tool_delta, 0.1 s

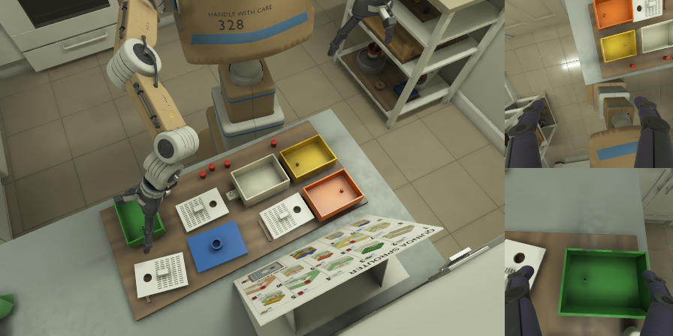R -317 917 354, -47 85 -24, -45 0 89, 126, tips 0 -85 140, 0 84 141. L 257 635 700, 0 100 0, -96 0 -27, 126, tips 0 75 146, 0 -74 147. Base. Camera 988, -1 87 49, 100 1 0

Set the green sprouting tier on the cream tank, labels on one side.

R501510495499500501500t500500500i500501500 L500500500 B500500500
